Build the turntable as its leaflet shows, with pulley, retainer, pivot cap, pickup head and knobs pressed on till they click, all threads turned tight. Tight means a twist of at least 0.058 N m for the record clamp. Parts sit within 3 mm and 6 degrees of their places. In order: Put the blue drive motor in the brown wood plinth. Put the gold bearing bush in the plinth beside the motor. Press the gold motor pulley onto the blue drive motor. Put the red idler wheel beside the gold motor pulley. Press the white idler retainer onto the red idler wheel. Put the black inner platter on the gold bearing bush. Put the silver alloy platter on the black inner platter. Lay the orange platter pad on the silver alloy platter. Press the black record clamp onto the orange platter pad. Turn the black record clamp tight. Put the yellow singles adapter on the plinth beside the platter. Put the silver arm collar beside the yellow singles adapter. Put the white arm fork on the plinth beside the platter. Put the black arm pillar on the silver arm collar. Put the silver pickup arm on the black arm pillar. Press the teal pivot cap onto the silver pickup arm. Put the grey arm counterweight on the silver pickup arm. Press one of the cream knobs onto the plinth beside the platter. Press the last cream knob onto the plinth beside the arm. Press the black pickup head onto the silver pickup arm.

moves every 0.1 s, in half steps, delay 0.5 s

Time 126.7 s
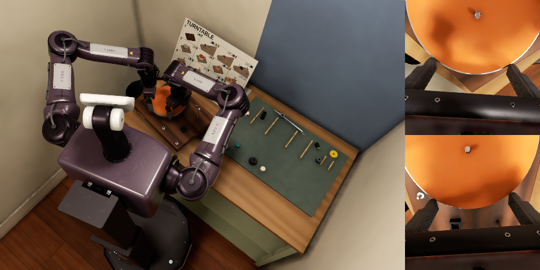C562 R489799442499600502567499574110e536703389 L457799455502600501498501400110e390702437

R554446465500470500500e541460459 L427458480500500502500
R561460459500466500460 L416464476
R563474459500464498460 L414468476500500502500
R564488461498464498500 L412470479501500504500
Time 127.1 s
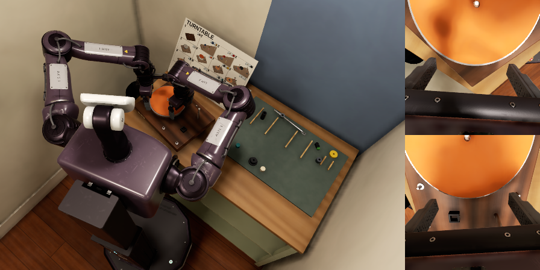C562 R492795440498600503565500576110e540701387 L454796455503600500497500400110e385701436

R564496461498464500500 L412470479e436492454
R564502461500464500500 L417470480499500504500e437492451
R563506459500464498500 L427472480e444508456
R563510459500464498500 L442478483e459514465
